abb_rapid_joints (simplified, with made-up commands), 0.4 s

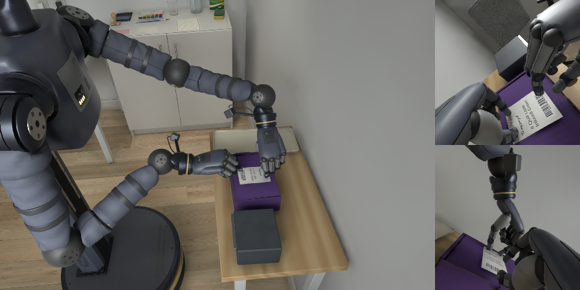R joints -4 14 -36 117 131 50 -118, 508 -90 93, 66 2 -75, 75 -9 66, 6, tips 15 32 124, 15 62 126, 6 43 74, -10 40 66, -22 39 59. L joints 58 0 -54 52 73 -67 -53, 599 -88 79, 4 -3 -100, -4 100 -3, 10, tips 14 -29 124, 15 -65 125, 6 -44 75, -10 -40 66, -21 -39 60. Torso joints 688. Base. Camera 432 -678 755, 3 73 -68, 100 -8 -4
T_ROB_R: MoveAbsJ [-3.5,14.0,-36.0,117.1,130.7,49.9,-118.3], v10, fine, tool0;
T_ROB_R: g_MoveTo 5.6;
T_ROB_R: Set_thumb [15.1,32.0,124.0];
T_ROB_R: Set_index [15.3,62.0,125.6];
T_ROB_R: Set_middle [6.1,43.2,74.3];
T_ROB_R: Set_ring [-9.9,40.2,65.8];
T_ROB_R: Set_little [-21.6,39.2,59.4];
T_ROB_L: MoveAbsJ [58.3,0.4,-54.5,52.3,72.8,-67.3,-53.5], v10, fine, tool0;
T_ROB_L: g_MoveTo 9.7;
T_ROB_L: Set_thumb [14.3,-29.4,124.5];
T_ROB_L: Set_index [15.2,-64.5,124.6];
T_ROB_L: Set_middle [6.1,-43.6,74.7];
T_ROB_L: Set_ring [-9.8,-40.1,65.8];
T_ROB_L: Set_little [-21.3,-38.9,59.6];
Set_torso [687.7];
Set_base [0.0,0.0,0.0];

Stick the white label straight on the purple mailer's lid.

T_ROB_R: MoveAbsJ [-3.8,14.7,-35.9,117.6,130.9,49.6,-118.1], v10, fine, tool0;
T_ROB_R: g_MoveTo 8.6;
T_ROB_R: Set_thumb [15.0,27.5,124.0];
T_ROB_R: Set_index [15.2,66.0,125.5];
T_ROB_R: Set_middle [6.0,43.1,74.3];
T_ROB_R: Set_ring [-9.9,40.4,65.5];
T_ROB_R: Set_little [-21.6,39.2,59.3];
T_ROB_L: MoveAbsJ [58.2,0.2,-54.5,51.9,73.0,-67.3,-54.2], v10, fine, tool0;
T_ROB_L: g_MoveTo 12.1;
T_ROB_L: Set_thumb [14.3,-27.4,124.4];
T_ROB_L: Set_index [15.2,-65.5,125.6];
T_ROB_L: Set_middle [6.1,-43.6,74.0];
T_ROB_L: Set_ring [-10.0,-40.2,65.6];
T_ROB_L: Set_little [-21.1,-38.9,59.7];
Set_base [-0.2,0.0,0.0];
